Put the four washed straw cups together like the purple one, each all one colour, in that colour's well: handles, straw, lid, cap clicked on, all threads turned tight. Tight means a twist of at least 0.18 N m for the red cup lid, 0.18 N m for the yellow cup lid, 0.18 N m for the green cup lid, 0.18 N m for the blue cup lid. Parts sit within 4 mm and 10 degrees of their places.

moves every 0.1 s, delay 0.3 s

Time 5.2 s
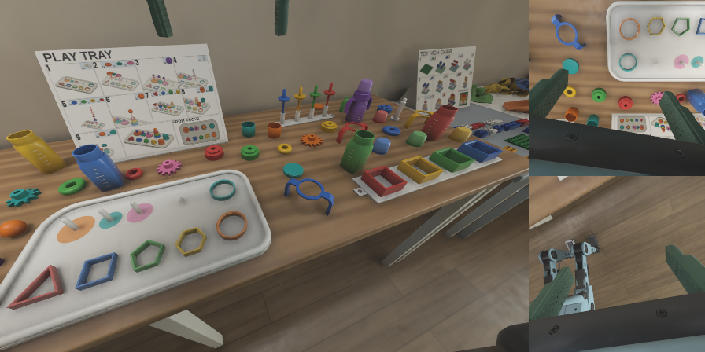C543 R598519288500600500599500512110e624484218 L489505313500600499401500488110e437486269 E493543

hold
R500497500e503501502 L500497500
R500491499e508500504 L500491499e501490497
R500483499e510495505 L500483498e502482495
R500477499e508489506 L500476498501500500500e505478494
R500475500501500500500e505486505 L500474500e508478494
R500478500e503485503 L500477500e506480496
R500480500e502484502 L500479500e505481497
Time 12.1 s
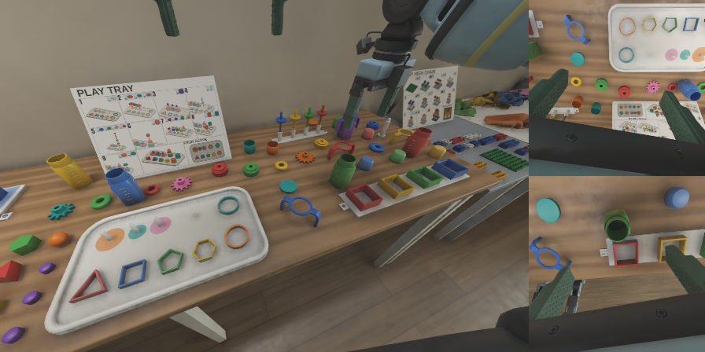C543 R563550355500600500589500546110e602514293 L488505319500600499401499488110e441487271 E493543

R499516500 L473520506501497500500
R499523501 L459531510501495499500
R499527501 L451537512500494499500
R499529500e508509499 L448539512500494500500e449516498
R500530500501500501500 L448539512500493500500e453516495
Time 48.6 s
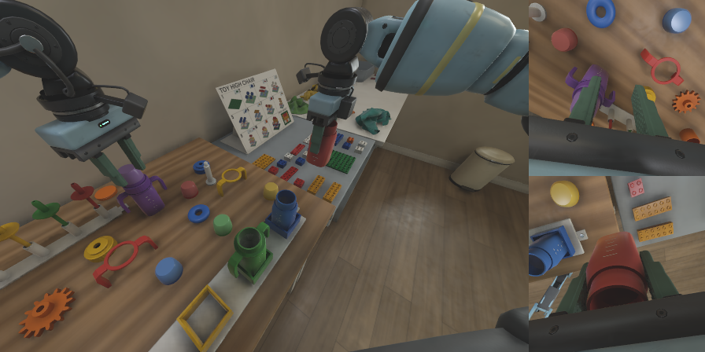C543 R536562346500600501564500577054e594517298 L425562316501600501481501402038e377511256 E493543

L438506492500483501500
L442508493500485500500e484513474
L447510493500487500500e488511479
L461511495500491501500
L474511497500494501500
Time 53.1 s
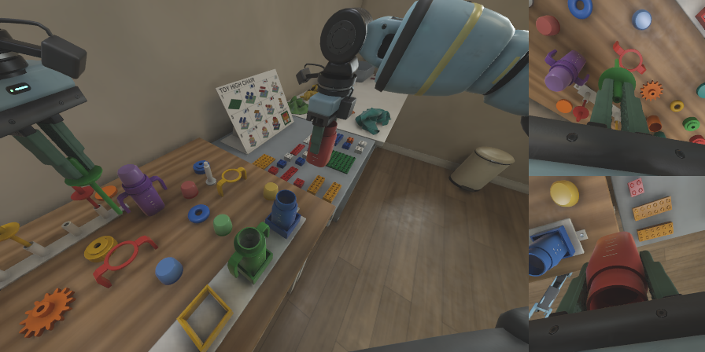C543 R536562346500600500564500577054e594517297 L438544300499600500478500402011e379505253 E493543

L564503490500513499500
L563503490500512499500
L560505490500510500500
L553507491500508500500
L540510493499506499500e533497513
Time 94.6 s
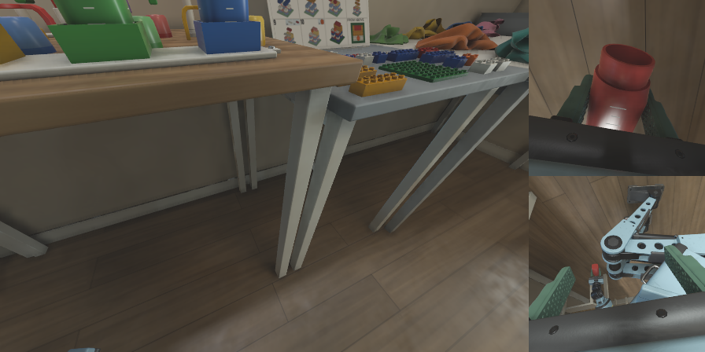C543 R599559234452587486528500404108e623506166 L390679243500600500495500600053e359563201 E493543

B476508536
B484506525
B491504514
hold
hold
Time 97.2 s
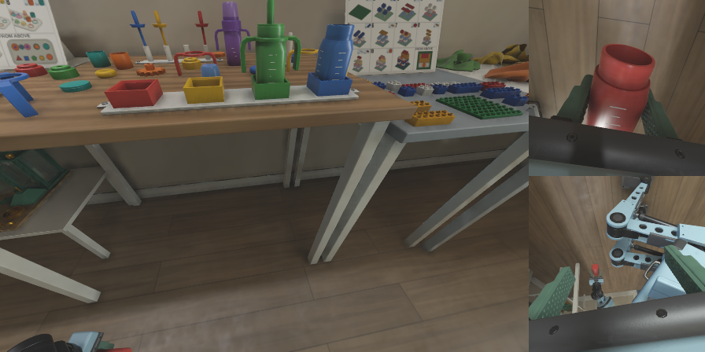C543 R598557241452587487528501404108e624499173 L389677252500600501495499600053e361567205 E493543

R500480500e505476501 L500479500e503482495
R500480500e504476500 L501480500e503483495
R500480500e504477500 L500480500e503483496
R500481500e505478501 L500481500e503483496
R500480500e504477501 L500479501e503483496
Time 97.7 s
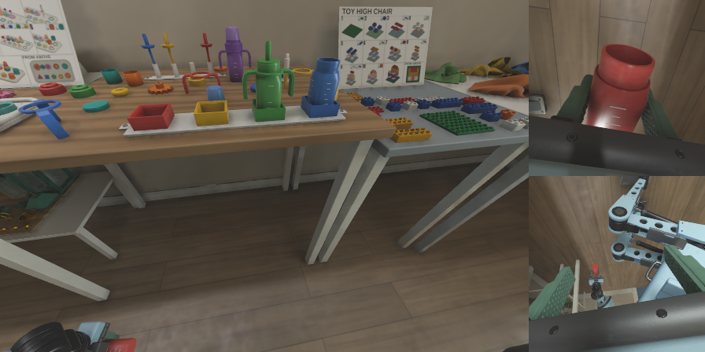C543 R598559246452587487528501404108e626499178 L389679257500600501496499600053e362571207 E493543

R500480500e504477501 L500480500e503483495
R500479501e504477501 L500479499e502482495
R500480501e503478501 L500479500e502482496
R500481500e503479500 L500481500e502484497
R500482500e503481500 L500482500e503485497
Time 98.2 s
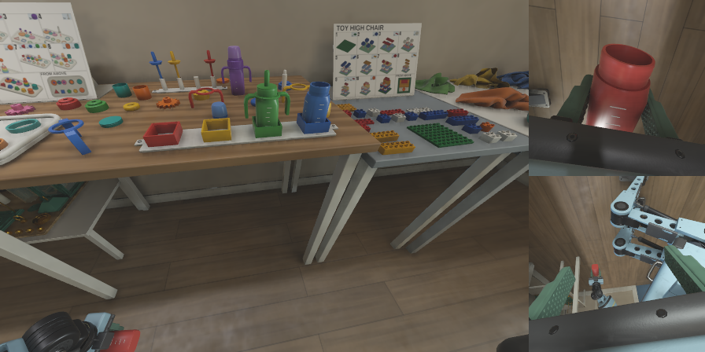C543 R597561251452587486528501404108e628499183 L388681261500600501495499600053e363574209 E493543

R500482500e503481501 L500482500e502484497
R500481500e503480501 L500481500e502483497
R500479500e503479501 L500479500e502482496
R500479500e503479501 L500479500e502483496
R500479500e502479501 L500479500e502483496
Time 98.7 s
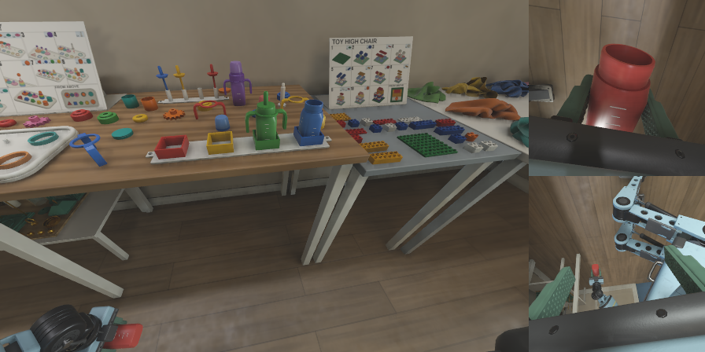C543 R597562255452587487528501404108e629500187 L388682265500600501495499600053e364577211 E493543

R500479501e501479501 L500478500e501482497
R500480501e502480501 L500480499e501483497
R500479500e502481500 L500480500e501483497
R500480500e502481500 L500480500e502484497
R500480500e502480501 L500479500e502483496
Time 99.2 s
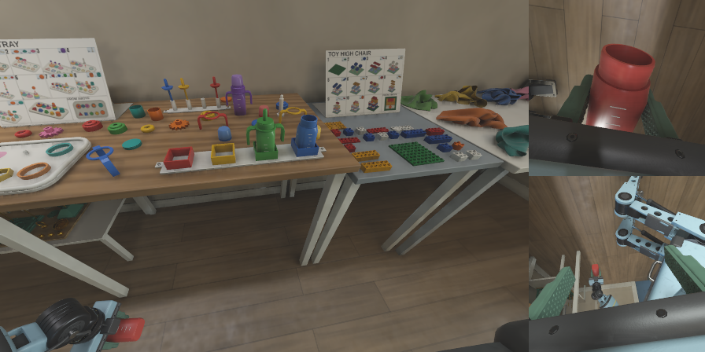C543 R597563258452587486528501404108e630500190 L388682268500600501496499600053e365579212 E493543

R500479500e501479501 L500479500e502483497
R500480500e501479501 L500480499e502484497
R500483500e502480501 L500483499e503486497
R500487500e503482502 L500487499e504488498
R500490500e502487502 L500490499e504493498
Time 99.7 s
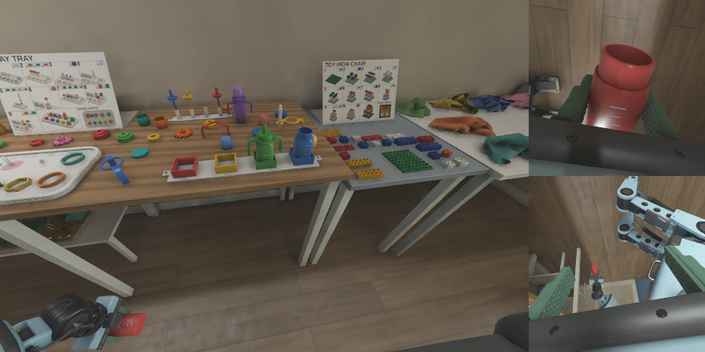C543 R596563261452587486528501404108e630501193 L387683271500600501496499600053e365581213 E493543

R500494500499500500500e501492502 L500494499499500500500e503498497
Re499496502 Le502501498
L500499500
hold
hold
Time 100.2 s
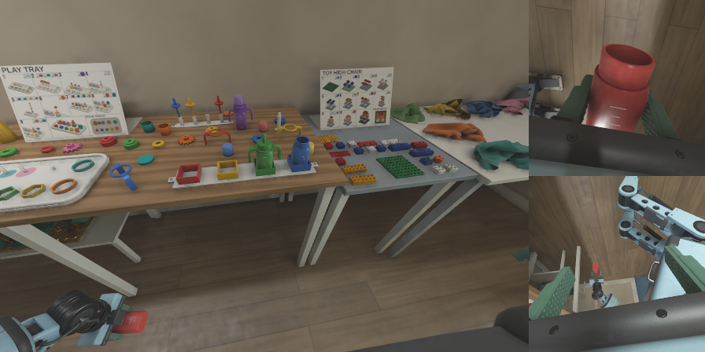C543 R596565263452587486528500404108e631502197 L387685273500600500496500600053e367586214 E493543

R495503505501496499472e509509508 L500487509505508498500
R490508511502491497500e517517519 L500475519510517495500
R486512517502487495500e520517531 L501463526514524494500
R484513520502485495500 L502454529517528494500
R483514521503484495500 L503448530520530496500
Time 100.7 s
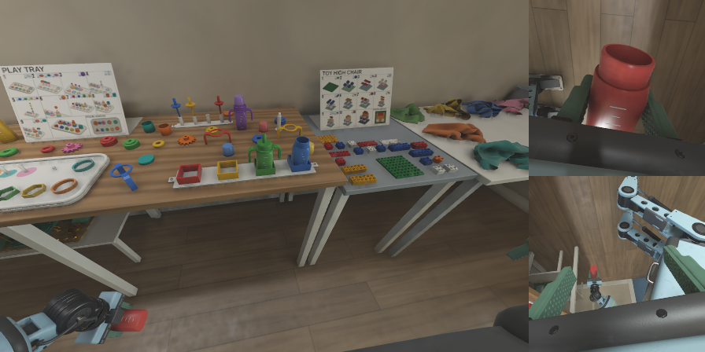C543 R594567266455588484535500406091e634506201 L387680277504600507508493599053e365582213 E493543

R483513522504484495500 L505446528522530498500
R483512522504484495500e509518547 L507445526523528499500
R484511522504484495500e507521546 L508446524523525500500
R486508519504487496500e505523539 L508454520521520502500
R489504516504491498500e503522529 L507463515517514503500
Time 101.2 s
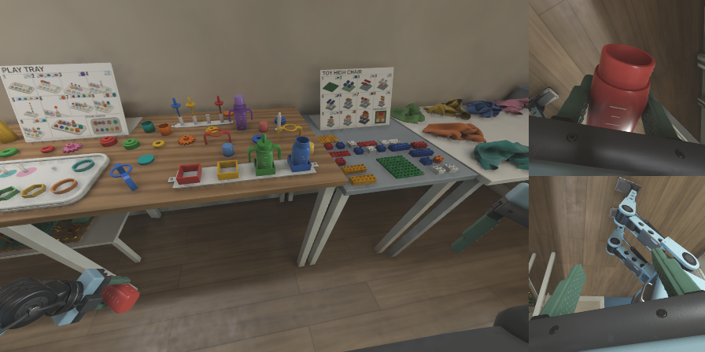C543 R585574277471593477561500421080e642515225 L389652292522591536555458572053e358563209 E493543

R492503513503492498500e500512523 L506470512515511502500
R492502514503491498500e493490521 L506468512516512502500
R489500519504489497500e483466524 L508457516521513505500
R486498525505485496500 L510446521527514507500
R485495527505483497500 L511441523530513508500
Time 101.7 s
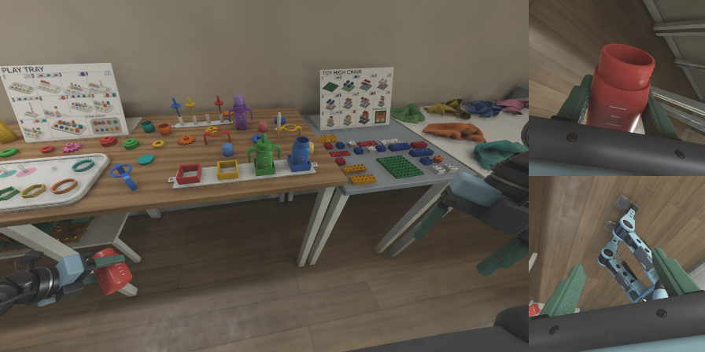C543 R579577286481595477577500436080e642521242 L393632301533576556573442536053e356551207 E493543

R486491528506484498500 L511440523532510509500
R489488526506485498500 L509442522531505510500
R492486522505486498500 L507447521529501509500
R493485520505487498500 L505452522528497509500
R494484519505488499500 L503457523526493508500
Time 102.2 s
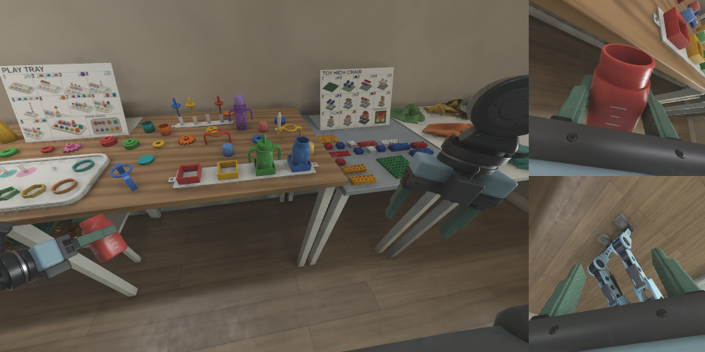C543 R571574300492598483592500461080e629503257 L398601313537543582585449488053e356540205 E493543

R495485517505488499500 L502460523523491508500
R496486515504489499500 L503467523519489507500
R497487514504491499500 L504476523515487505500e504547514
R497488513503491499500 L506482523512487504500e507547520
R497487512503491500500 L509483525510487505500
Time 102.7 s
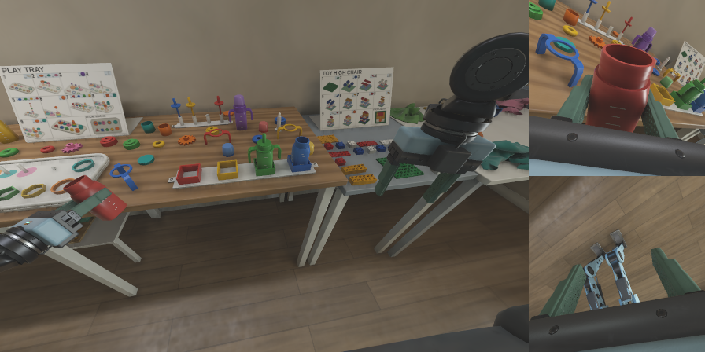C543 R568566310498599490599500484080e623497261 L401578326522506597594471481053e356551207 E493543

R496485514504490500500 L518491529505485505500
R496483516505488500500 L531498532500485505500
R496484515504489500500 L543504531496488506500
R498488511503492500500 L549507526492491507500
R499493506502495500500 L551507519490494508500
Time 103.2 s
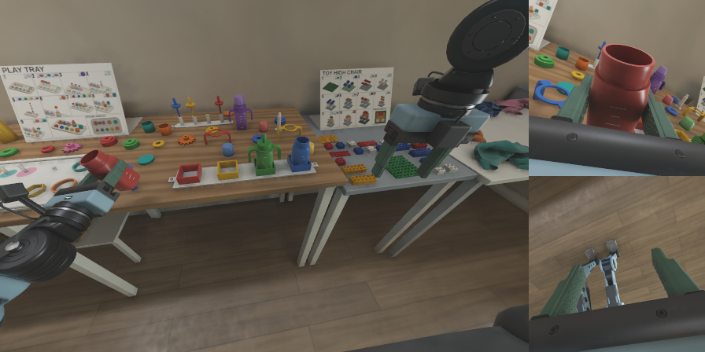C543 R565558318500600497600500504080e619494263 L409572341495493600598481503053e364577226 E493543

L549506513490497508500
R500500500 L540505508491499507500
L530504505493500506500
L517502502
L506500500499500501500
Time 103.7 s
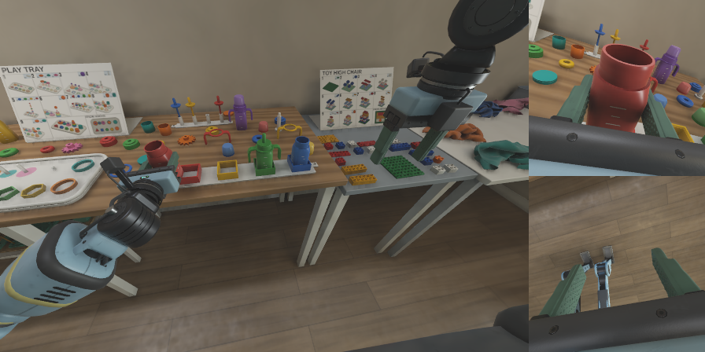C543 R565555321500600500599500512080e618494264 L435575351485508599599497515053e383589252 E493543

hold
hold
L498502506
L497505512
L497505514
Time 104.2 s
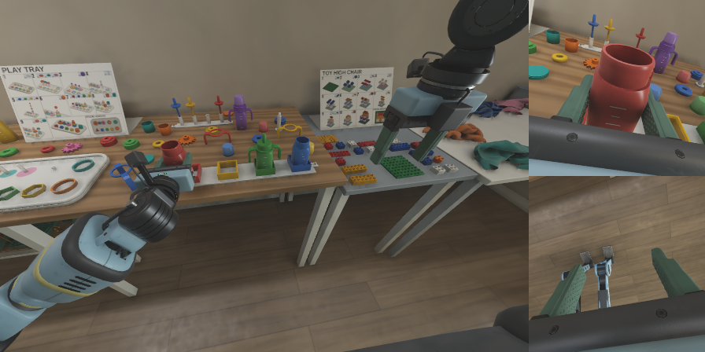C543 R565555321500600500599500512080e618494264 L440576352485511598599500515053e386589256 E493543

L497505513
L497505513
L497505513
L497505513
L497505514500501500500
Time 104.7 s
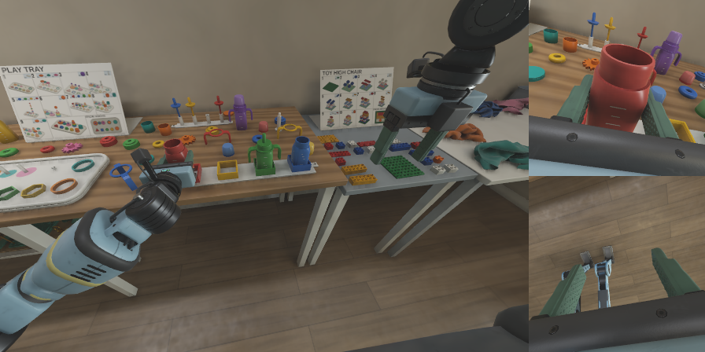C543 R565555321500600500599500512080e618494264 L438578359485510598599500515053e388589258 E493543

L497505514
L498506512
L499510507
L499514502
L500517500
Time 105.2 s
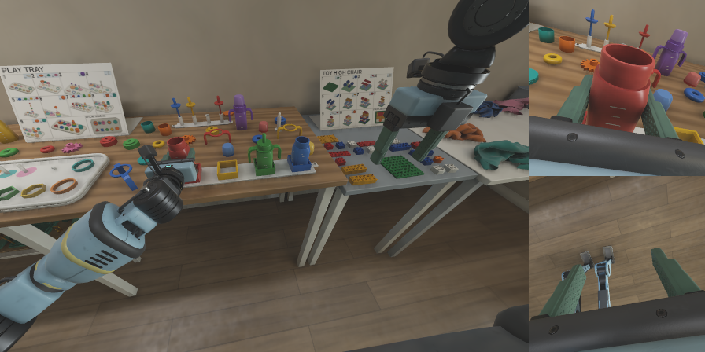C543 R565555321500600500599500512080e618494264 L436581366486510598599500514053e390589260 E493543

L500517500
L500515501
L500508500
hold
hold
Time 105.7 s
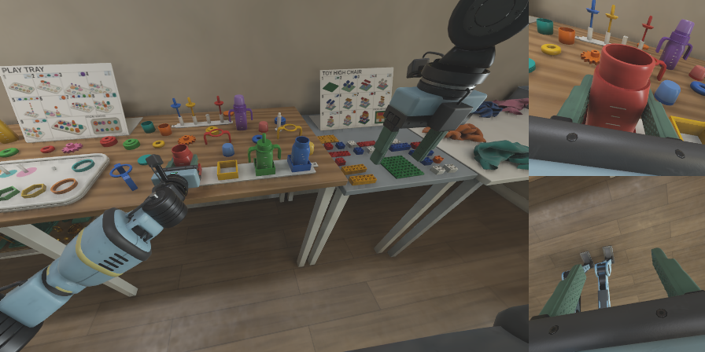C543 R565555321500600500599500512080e618494264 L436590367486511598599500514053e391592258 E493543

hold
L500501500500500500521
hold
hold
hold
Le498496502
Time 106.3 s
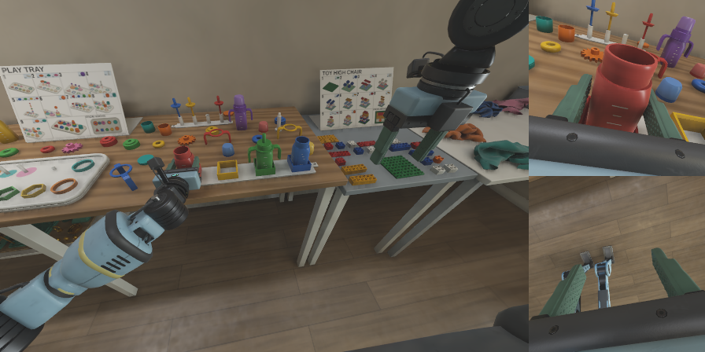C543 R565555321500600500599500512080e618494264 L436590366486510598599500514073e391593257 E493543

Le493486507
Le489478510
L500500501e490475511
L501500500e492475510
Le493475510
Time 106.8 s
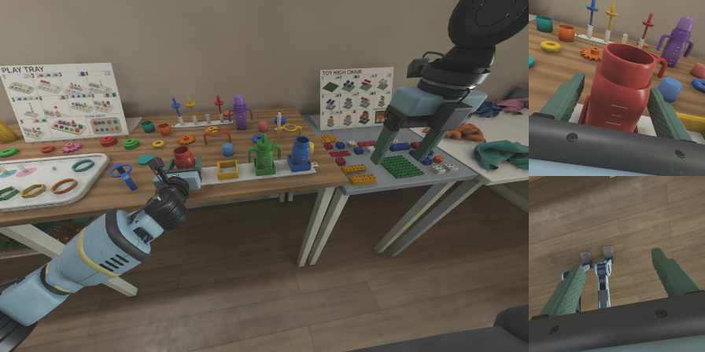C543 R565555321500600500599500512080e618494264 L436590366486510598599500514074e388587260 E493543

Le493475510
Le495476510
Le497475510
L501499501e498475510
L501500501e499475510
